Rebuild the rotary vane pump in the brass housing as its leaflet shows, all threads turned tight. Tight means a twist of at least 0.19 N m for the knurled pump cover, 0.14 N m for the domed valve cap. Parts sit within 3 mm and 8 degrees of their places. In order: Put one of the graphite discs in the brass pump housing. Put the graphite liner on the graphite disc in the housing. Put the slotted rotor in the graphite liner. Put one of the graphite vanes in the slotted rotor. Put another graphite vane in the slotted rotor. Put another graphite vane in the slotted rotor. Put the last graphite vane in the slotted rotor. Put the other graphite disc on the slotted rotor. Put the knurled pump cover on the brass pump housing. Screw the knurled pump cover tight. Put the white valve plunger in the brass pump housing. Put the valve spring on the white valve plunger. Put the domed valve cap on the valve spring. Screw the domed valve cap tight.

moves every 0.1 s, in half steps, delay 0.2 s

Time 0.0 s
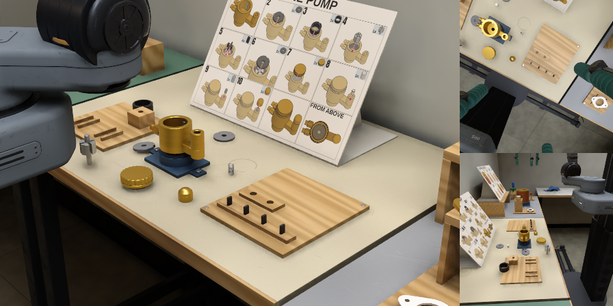C526 R501554517500600501591499541128e461490472

hold
R500504500
R500512500e500512500
R500524500e500526500
R500534500e500538500
R500544500e500542500
R500552500e498542499
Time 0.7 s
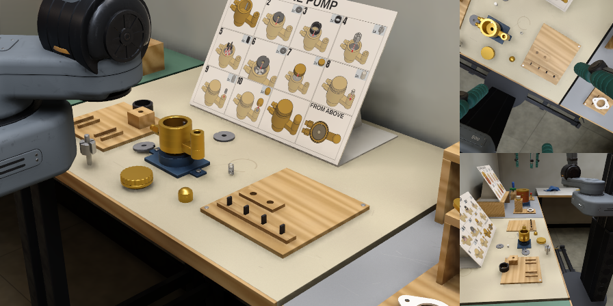C526 R501557517500600501591499541128e461492472

R500552500e498540499
R500544500e500540500
R500540500e500540500
R500538500e500542500
R500540500e500542500
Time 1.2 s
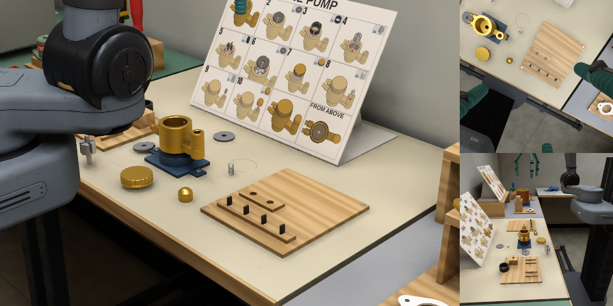C526 R501571517500600501591499541128e461503472

R500542500e500542500
R500542500e500542500
R500540500e500542500
R500540500e500542500
R500542500e500542500
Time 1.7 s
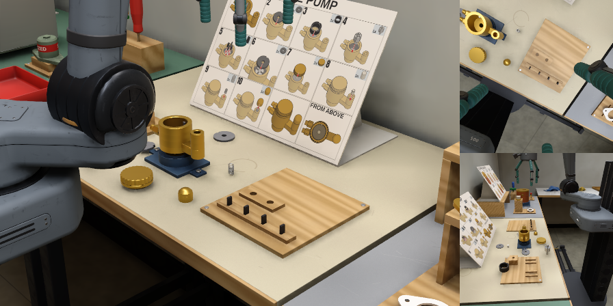C526 R501582517500600501591499541128e461515472

R500542500e500542500
R500542500e500542500
R500542500e500542500
R500538500e500542500
R500530500e502542501
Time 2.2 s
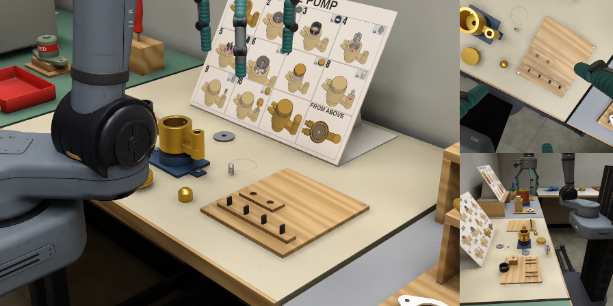C526 R501592517500600501591499541128e461526472

R500518500e502530501
hold
hold
hold
hold
